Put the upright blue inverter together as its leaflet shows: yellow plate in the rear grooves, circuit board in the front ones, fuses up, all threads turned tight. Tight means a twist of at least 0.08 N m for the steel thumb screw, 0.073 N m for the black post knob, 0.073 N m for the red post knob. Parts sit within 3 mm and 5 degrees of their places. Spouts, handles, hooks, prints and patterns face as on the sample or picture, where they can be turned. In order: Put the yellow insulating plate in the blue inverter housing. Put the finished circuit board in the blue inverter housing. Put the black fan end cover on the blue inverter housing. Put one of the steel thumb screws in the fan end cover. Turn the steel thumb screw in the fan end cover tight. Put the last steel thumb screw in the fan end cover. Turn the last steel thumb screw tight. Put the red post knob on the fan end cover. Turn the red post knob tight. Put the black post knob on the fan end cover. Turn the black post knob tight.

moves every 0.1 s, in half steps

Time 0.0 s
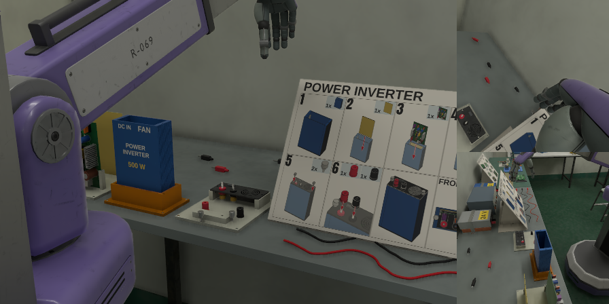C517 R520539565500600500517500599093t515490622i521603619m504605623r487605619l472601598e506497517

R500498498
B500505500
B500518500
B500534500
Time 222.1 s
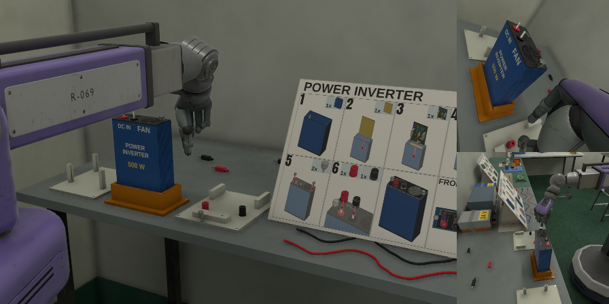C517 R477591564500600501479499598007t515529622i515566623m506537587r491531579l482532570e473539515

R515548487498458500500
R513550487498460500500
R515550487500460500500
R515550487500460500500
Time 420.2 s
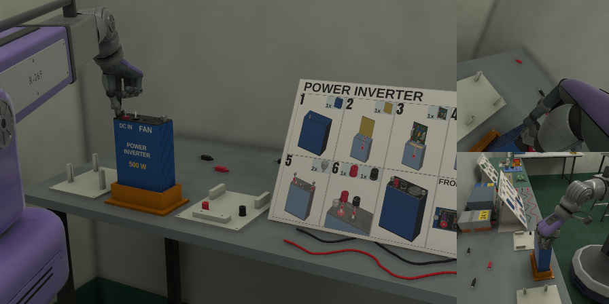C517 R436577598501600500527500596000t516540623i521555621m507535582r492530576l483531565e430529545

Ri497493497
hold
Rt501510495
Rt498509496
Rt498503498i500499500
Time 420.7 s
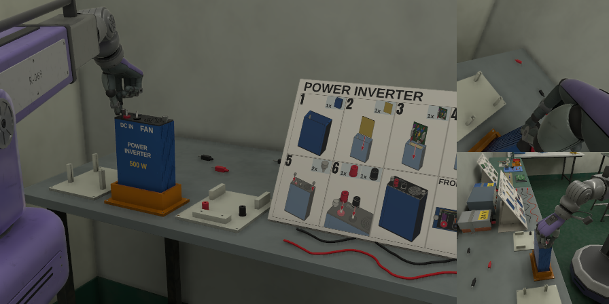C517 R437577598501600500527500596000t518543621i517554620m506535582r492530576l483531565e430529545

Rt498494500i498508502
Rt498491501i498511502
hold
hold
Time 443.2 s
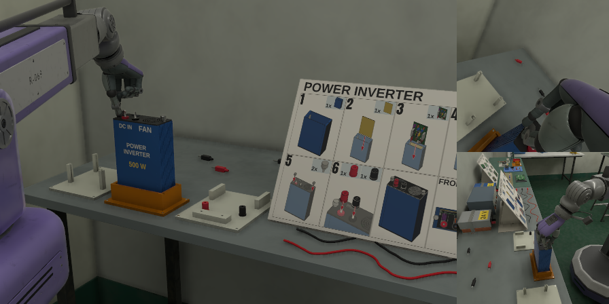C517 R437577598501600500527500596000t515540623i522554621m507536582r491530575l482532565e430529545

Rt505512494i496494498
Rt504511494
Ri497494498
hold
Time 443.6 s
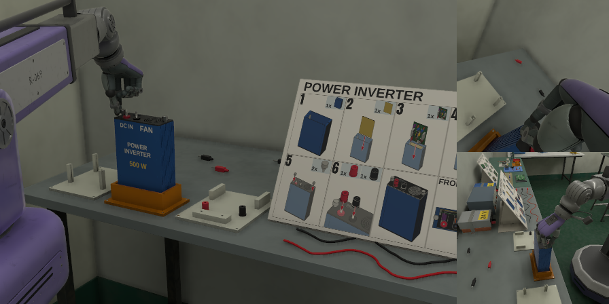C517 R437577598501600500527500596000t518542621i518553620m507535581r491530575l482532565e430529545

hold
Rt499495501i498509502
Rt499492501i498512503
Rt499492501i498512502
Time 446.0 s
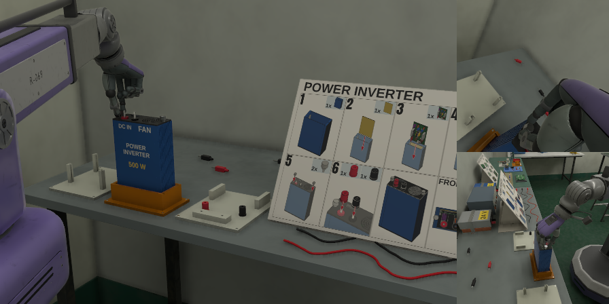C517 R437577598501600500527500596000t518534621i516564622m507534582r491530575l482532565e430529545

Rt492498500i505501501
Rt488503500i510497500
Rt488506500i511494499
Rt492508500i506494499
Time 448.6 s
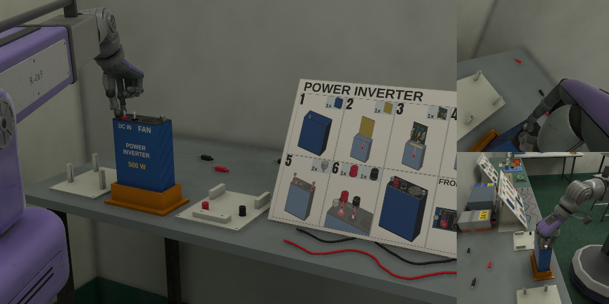C517 R437577598501600500527500596002t516533621i516565622m507535583r491530576l482532566e431529545

Ri500499500l500501505
Rt499502500i500502500m499501504
Rt500505500i500499500
Rt500505500i501495499m500501502
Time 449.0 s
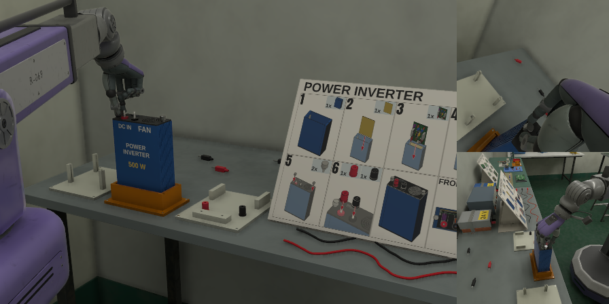C517 R437577598501600500527500596000t515535622i516564622m506536587r491531579l482532570e430529545

Rt500504500
Rt500504500i500501500
Rt499500500i499505501
Rt500504498i499500500m500500499r500500498
Rt501508496i501494499m500498496r500499496l501499497
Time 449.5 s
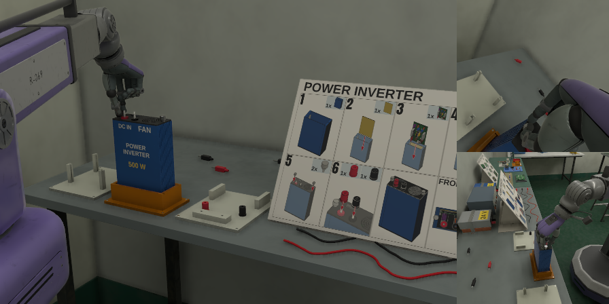C517 R437577598501600500527500596000t515538622i515564622m506536586r491531578l482532570e430529545

Rt501511495i501490498m500498496l501499496
Rt501508497i501493499m500498496r500499496l502499496
Rt501508497m500498496r500499496l502500496
Rt501509497i501492498m500498496r500499496l501500496
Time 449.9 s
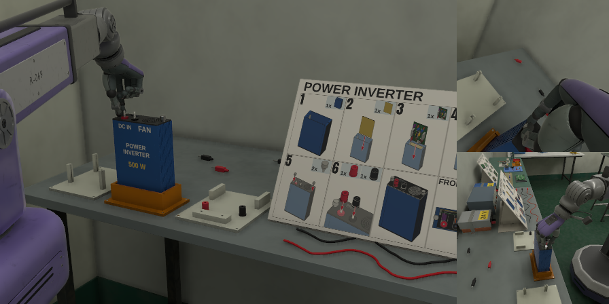C517 R437577598501600500527500596000t515539621i516562622m506534582r491530573l484531564e430529545

Rt501511497i501491498m500499496r500499496l501499496
Rt501512496m500499496r500499496l500499496
Rm500499496r500499496l500500496
Rm500499496r500499496
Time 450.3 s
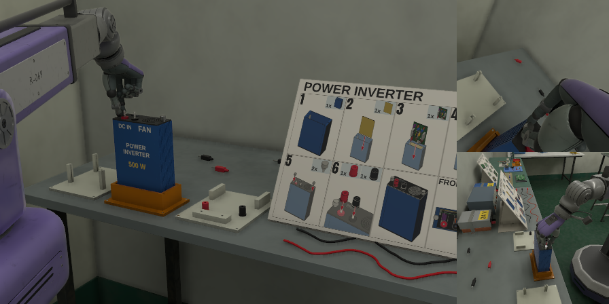C517 R437577598501600500527500596000t515539622i516562622m506533577r492529568l483531558e430529545

Ri501490498m501499496r500499496l500501498
Rt501512496m501499496r500500496
Rm500499496
hold
Rt502513495m500500497r500500497
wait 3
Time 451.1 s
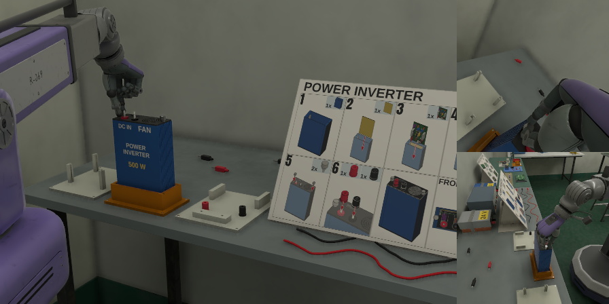C517 R437577598501600500527500596000t515539622i516562622m507532571r492528564l483531556e430529545

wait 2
Rt501507497i501492498m500500502r500500502
Rt500496500i500503501m500501503r500500503l500500503
Rt499495500i501505501m500501504r500501504l500500504
Rt495497500i504503501m500501504r500501504
Rt491501500i508499500m500501504l500500503
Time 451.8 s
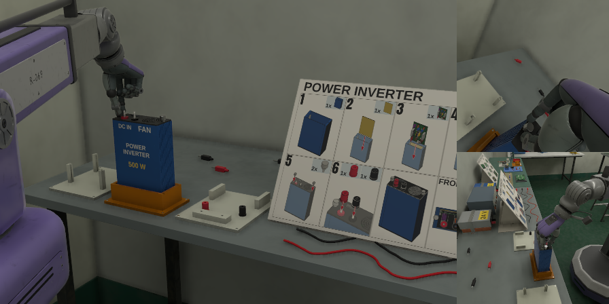C517 R437577598501600500527500596000t512535622i519565623m507533575r492529570l483531560e430529545

Rt490505500i510496500r500500503
Rt492506500i507495499m500500502l500501502
Rt496508499i501493499m500500502r500500502l500501502
Rt502512497i496490497
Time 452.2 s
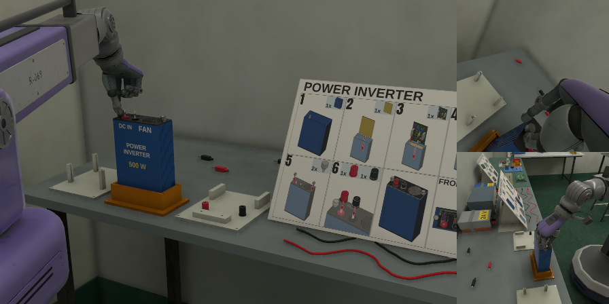C517 R437577598501600500527500596000t509538624i526558622m507535578r492529572l483532563e430529545

Rt506516496i495488497m500500502
Rt507512497i497494498r500501501l500500501
hold
Rt506511496i497494498
Rt506512495i497494498m500499502
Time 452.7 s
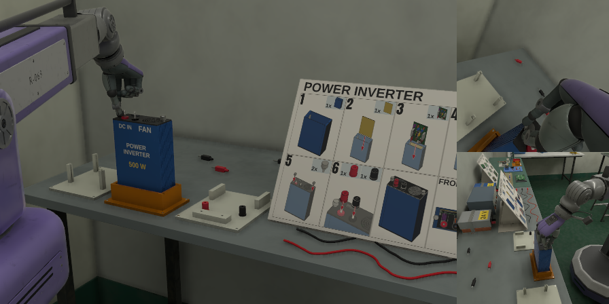C517 R437577598501600500527500596000t512539624i523555621m507535578r492530573l483532564e430529545

Rt506513494i496493497r500500501
Rt506513494l500500501
hold
Ri499494498m499500502
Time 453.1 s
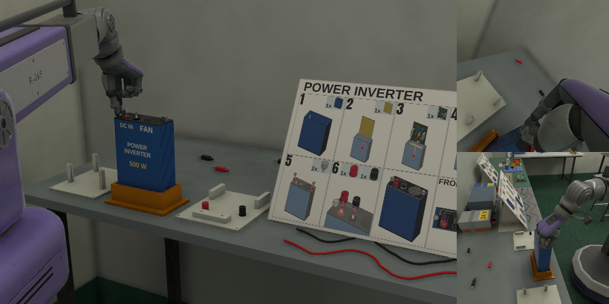C517 R437577598501600500527500596000t518543622i518554620m507535579r492530574l483532564e430529545

Rt502510495
Rt498496501i498508502
Rt498492501i498511502m500500501
Rt498491501i498511502
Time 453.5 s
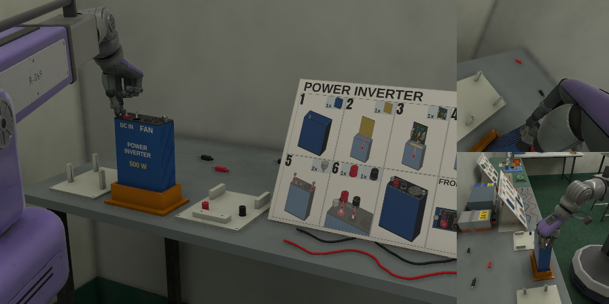C517 R437577598501600500527500596000t518540622i516561622m506535581r492530574l483532565e430529545

Rt495494500i502505501
Rt491499500i507500501
Rt488504500i510497500
Rt489506500i509495499
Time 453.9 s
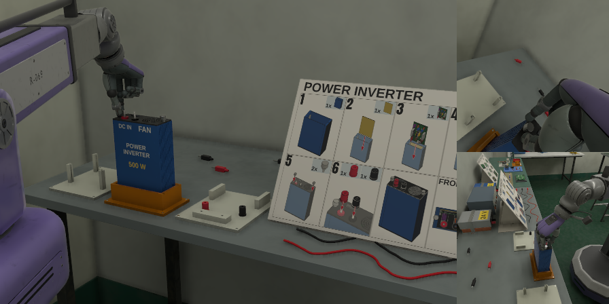C517 R437577598501600500527500596000t511535623i522564623m506535581r492530574l483532565e430529545

Rt494508499i504494499
Rt499511498i498491498
Rt504515496i495488497
Rt507512497i496492498
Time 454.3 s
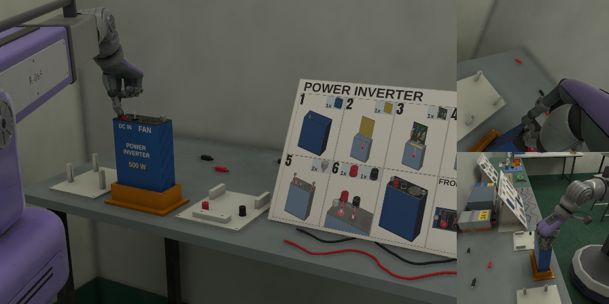C517 R437577598501600500527500596000t510539624i524555621m506536581r492530574l483532565e430529545

Ri497495498
Rt506512496
Rt506512495i497494498
hold
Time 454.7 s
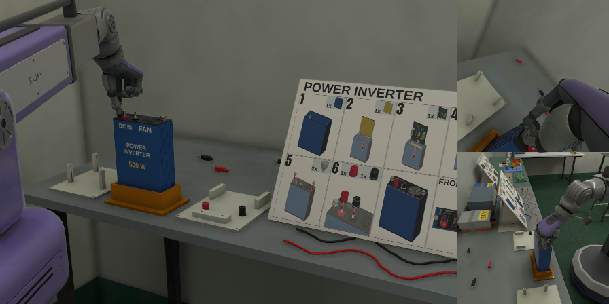C517 R437577598501600500527500596000t513539623i522556621m506536581r492530574l483532565e430529545

Rt506513494i497492497
hold
Rt503511494i498493497
hold
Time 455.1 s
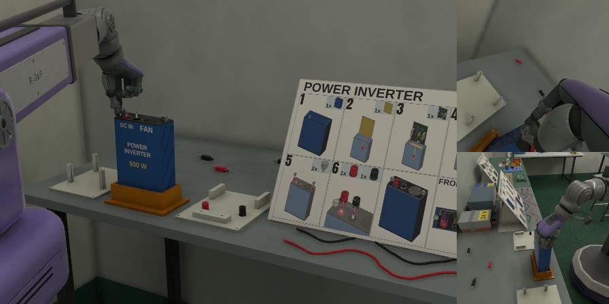C517 R437577598501600500527500596000t518543621i518555621m506535581r492530574l483532565e430529545

Rt498496501i498507502
Rt498493501i498510502
Rt498492501i498511502
Rt496494500i499506501
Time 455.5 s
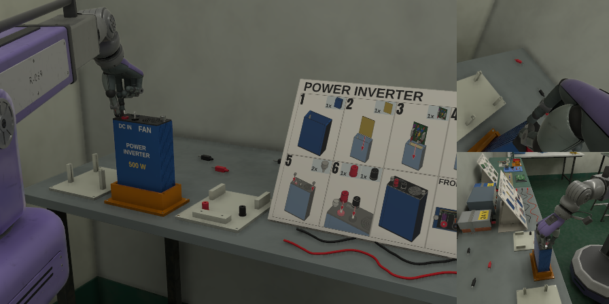C517 R437577598501600500527500596000t517537622i516564623m506535581r492530574l483532565e430529545

Rt493498500i505502501
Rt489502500i509498500
Rt489505500i511495499
Rt492507500i506494499
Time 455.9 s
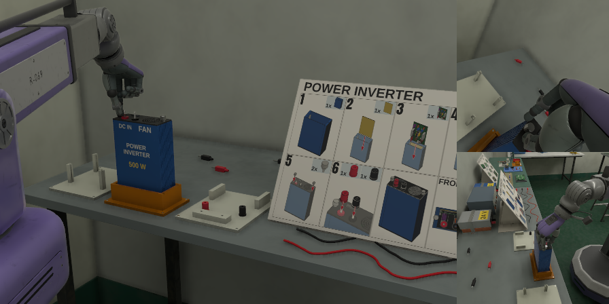C517 R437577598501600500527500596000t510536623i525563623m506535581r492530574l483532565e430529545

Rt497509499i500492499
Rt503513497i496489498
Rt506516495i495488496
Rt506512496i496494498
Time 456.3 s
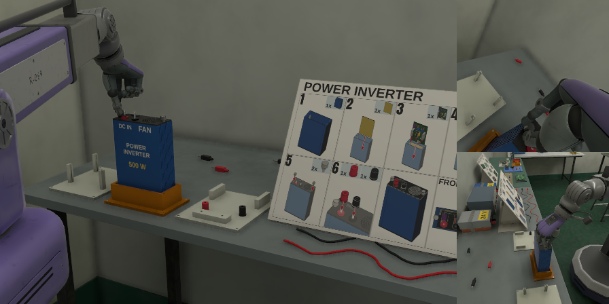C517 R437577598501600500527500596000t511539624i524555621m506536581r492530574l483532565e430529545

Rt506511496
Rt506511496
Rt506512495i497494498
Rt506512495i497493498
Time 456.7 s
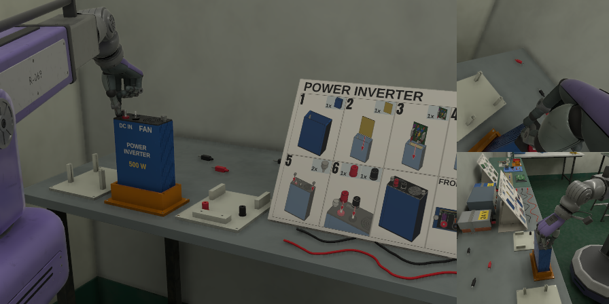C517 R436577598501600500527500596000t516541623i520556621m506536581r492530574l483532565e430529545

Rt504512494
Ri498493498
hold
hold
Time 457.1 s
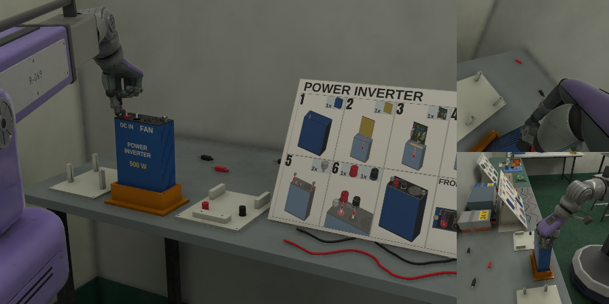C517 R437577598501600500527500596000t518543621i517554621m506535581r492530574l483532565e430529545

Rt498495501i498509502
Rt498492501i498512502
Rt498492501
Rt494495500i502505501
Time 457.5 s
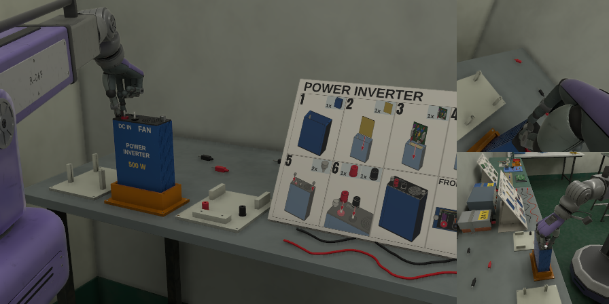C517 R437577598501600500527500596000t517535622i516565623m506535581r492530574l483532565e431529545

Rt490500500i507500501
Rt488504500i510496500
Rt490506500i509495499
Rt494508499i503493499
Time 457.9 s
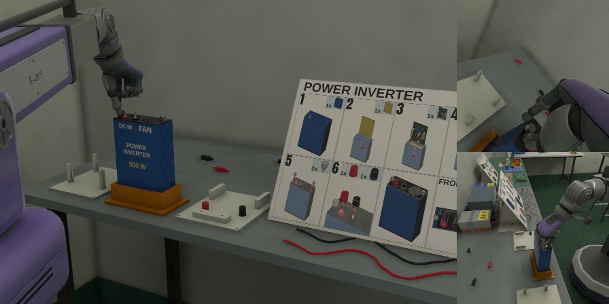C517 R436577598501600500527500596000t509537624i527561623m506536581r492530574l483532565e430529545

Rt501512497i498490497
Rt505515496i495487497
Rt507512497i496492498
hold
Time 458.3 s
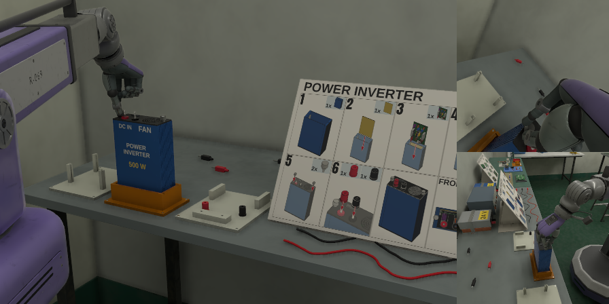C517 R437577598501600500527500596000t512539624i523555621m506536581r492530574l483532565e430529545

Rt506512496i497495498
Rt506512495
Rt506513494i497494498
Rt506513494i497494498
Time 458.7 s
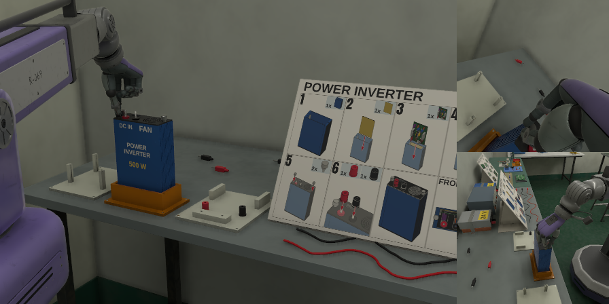C517 R436577598501600500527500596000t516541623i520555621m506535581r492530574l483532565e430529545

Rt504512494i497493498
hold
Rt502510495
Rt498496501i498508502
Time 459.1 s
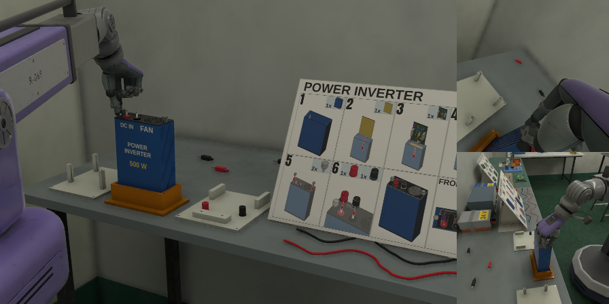C517 R437577598501600500527500596000t518542621i517554620m506535581r492530574l483532565e430529545

Rt498493501i498511502
Rt498492501i498512502
Rt496494500i501506501
Rt492499500i506501501
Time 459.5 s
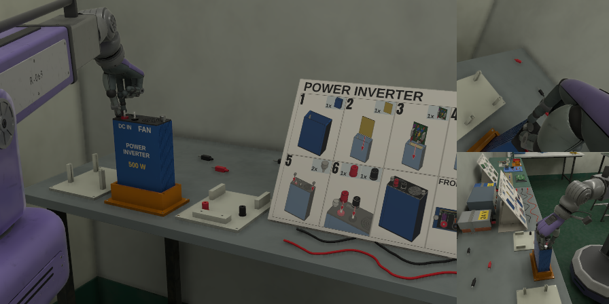C517 R437577598501600500527500596001t515534622i517566623m506535581r492530574l483532565e431529545

Rt489503500i510497500
Rt489506500i510495499
Rt493507499i505494499
Rt498510498i499492498
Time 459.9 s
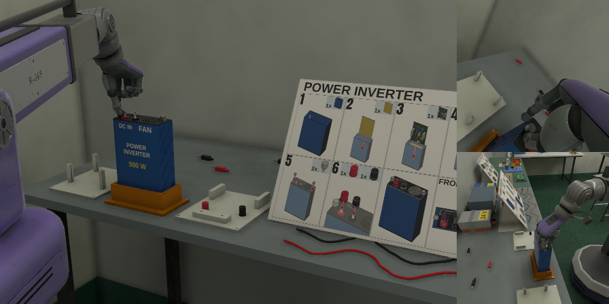C517 R436577598501600500527500596000t509537624i527560622m506536581r492530574l483532565e430529545

Rt503514496i495488497
Rt506516495i495488496
Rt507511497i497495498
hold
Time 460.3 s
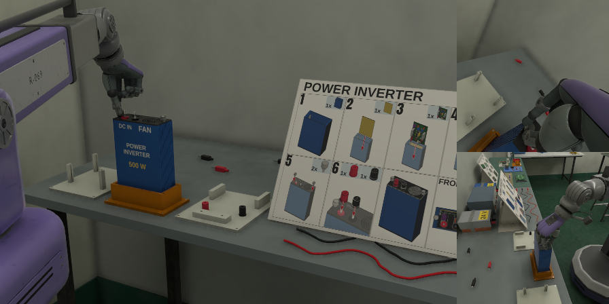C517 R437577598501600500527500596000t512539624i523555621m506536581r492530574l483532565e430529545

Rt506512496i497495499
Rt506512495i497494498
Rt506513494i497493497
Rt504512494i497493497
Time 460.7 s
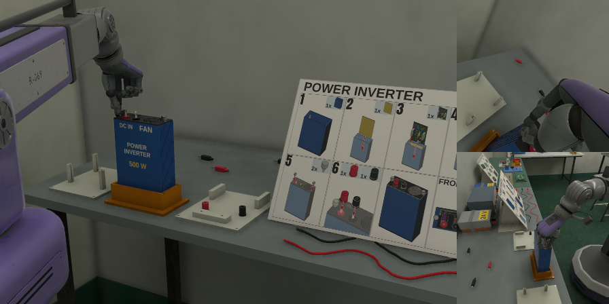C517 R436577598501600500527500596000t518543622i520555621m506535581r492530574l483532565e430529545

Ri498493498
Rt502510495
hold
Rt498494501i498509502
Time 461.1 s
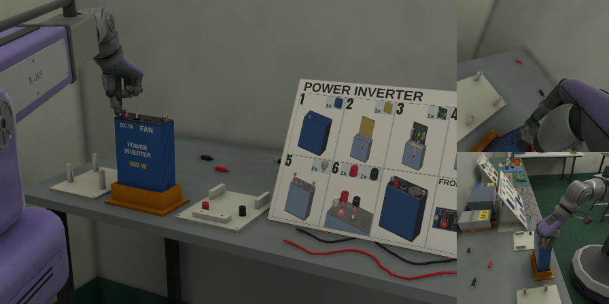C517 R437577598501600500527500596000t519543621i518554621m506535581r492530574l483532565e430529545

Rt497491501i497512502
Ri498511502
Rt493496500i503504501
Rt490501500i509499501
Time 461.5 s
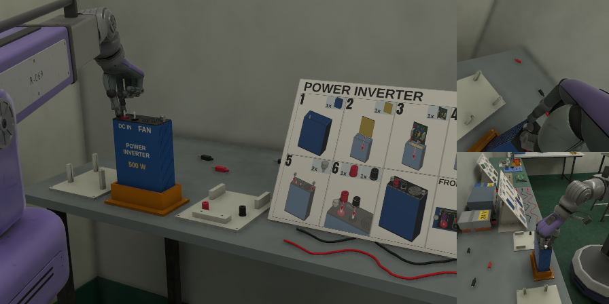C517 R437577598501600500527500596000t513535622i518566623m506535581r492530574l483532565e431529545

Rt488505500i510496500
Rt491506500i507494499
Rt496508499i502493499
Rt502512497i497490497
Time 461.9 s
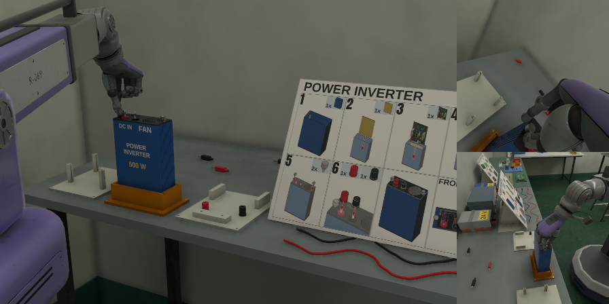C517 R437577598501600500527500596000t510538624i526558622m506536581r492530574l483532565e430529545

Rt505516495i495488496
Rt506512497i496493498
Rt506511497
Rt506511496
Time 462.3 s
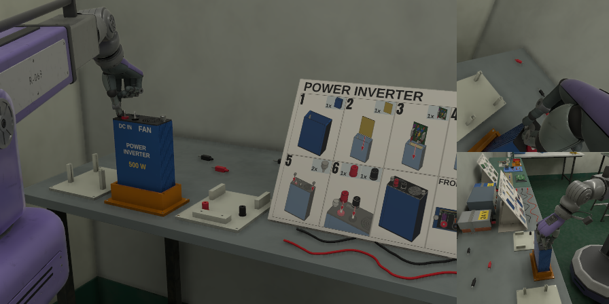C517 R437577598501600500527500596000t512539624i523555621m506536581r492530574l483532565e430529545

Rt506512495i497494498
hold
Rt507513494i497493498
Ri497493497
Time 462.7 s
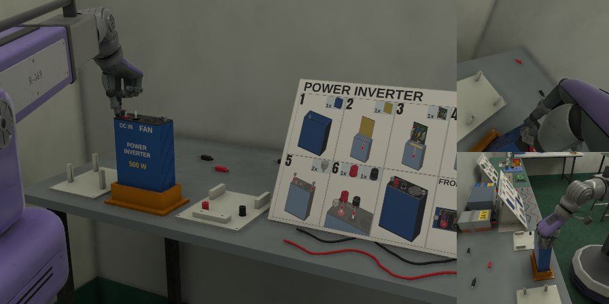C517 R436577598501600500527500596000t518542622i519554621m506535581r492530574l483532565e430529545

Rt503512494
hold
Rt498495501i499508502
Rt497492501i498511502
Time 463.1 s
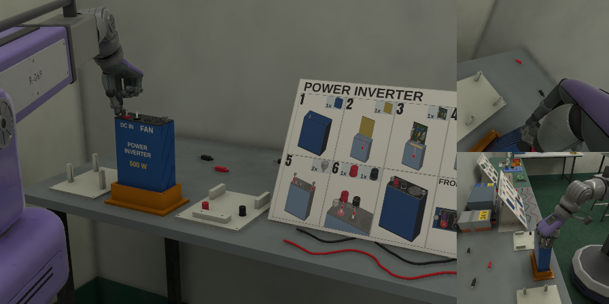C517 R437577598501600500527500596000t518542621i517558621m506535581r492530574l483532565e430529545

Rt497491501i498511502
Rt495495500i502505501
Rt492499500i507500501
Rt489504500i510497500
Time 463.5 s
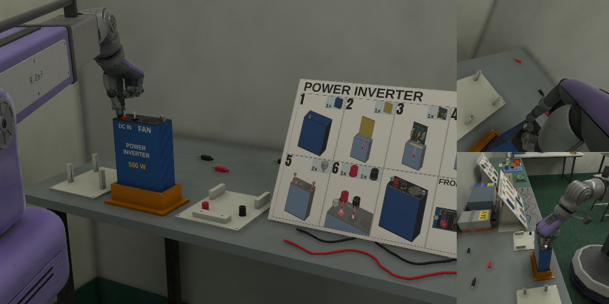C517 R437577598501600500527500596000t512535622i521565623m506535581r492530574l483532565e431529545

Rt489506500i509495499
Rt493507500i504494499
Rt499510498i498491498
Rt505515496i495488497
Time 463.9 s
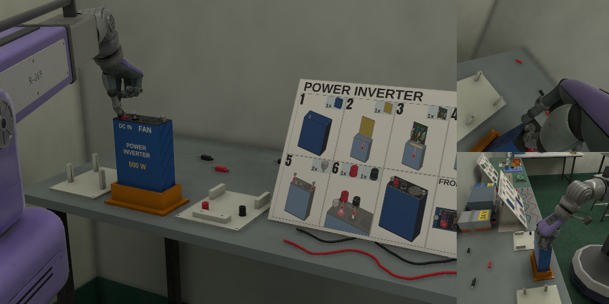C517 R437577598501600500527500596000t510538624i525556621m506536582r492530574l483532565e430529545

Rt507512497i495492498
hold
Rt506512496
Rt506512495i498495498
Rt507513494i498494498
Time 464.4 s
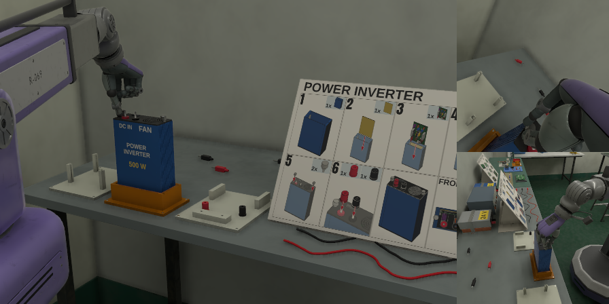C517 R437577598501600500526500596000t513539623i521556621m506536581r492530574l483532565e430529545

Ri497493498
Rt504512494
Ri498492497
Rt502510495
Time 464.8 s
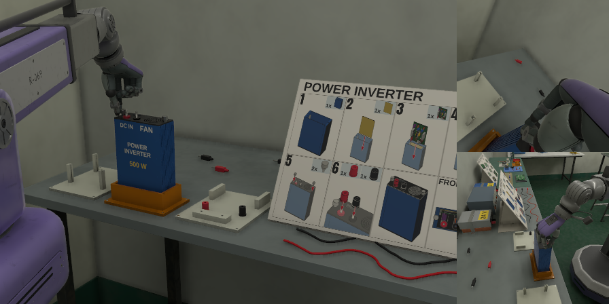C517 R436577598501600500527500596000t518543621i518554621m506535581r492530574l483532565e430529545

Rt498496501i498507502
Rt498494501i498510502
Rt498492501i498511502
Rt497494500i500506501
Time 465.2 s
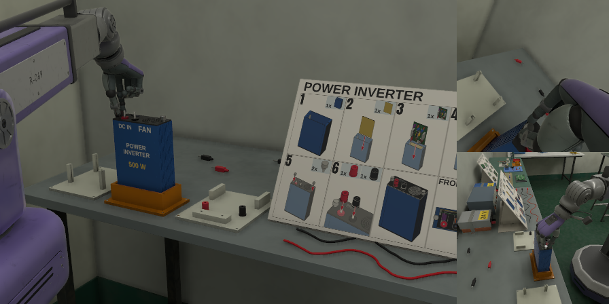C517 R437577598501600500527500596000t517536622i515565623m506535581r492530574l483532565e430529545

Rt493498500i505502501
Rt489502500i509498500
Rt488505500i510495499
Rt492507500i506494499
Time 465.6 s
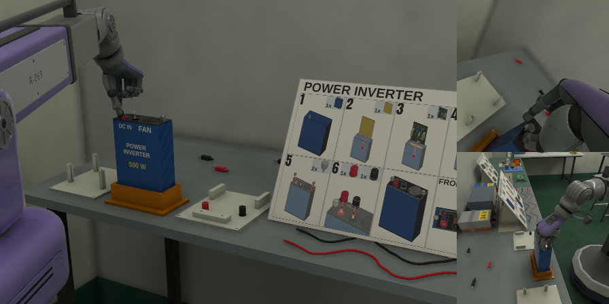C517 R437577598501600500527500596000t509537623i526562622m506535581r492530574l483532565e430529545

Rt497509499i500493499
Rt503513497i496489498
Rt506516495i495488496
Rt507512496i497494498
hold
